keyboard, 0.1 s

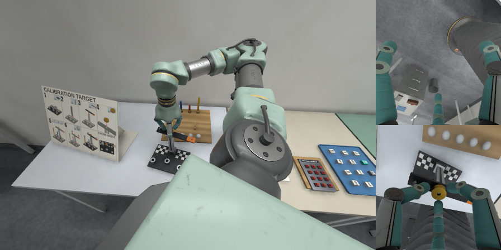R -74 454 378, -4 100 1, 93 4 -37, 35, tips 0 -25 146, 22 13 146, -22 13 147. L -429 217 -140, 0 100 0, 52 0 86, 142, tips 0 82 147, 71 -41 147, -71 -41 147. Base. Head -59 48. Camera 646, 0 75 66, 100 0 0

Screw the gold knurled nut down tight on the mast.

R> q12
